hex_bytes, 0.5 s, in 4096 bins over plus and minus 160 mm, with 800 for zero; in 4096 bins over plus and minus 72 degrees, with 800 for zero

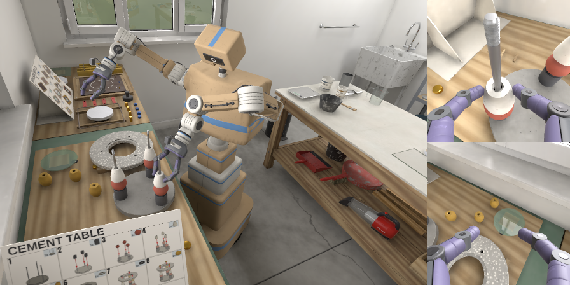R -505 531 1025, -43 64 -64, -83 0 56, 52, tips 0 -34 146, 0 34 146. L -142 673 697, -44 64 -62, -82 0 58, 36, tips 0 26 146, 0 -27 147. Base. Camera 1634, 5 59 81, 100 -8 0

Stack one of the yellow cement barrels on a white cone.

8008008008008008009668008008008008008008008008008008008009658008648018007A7803800800800
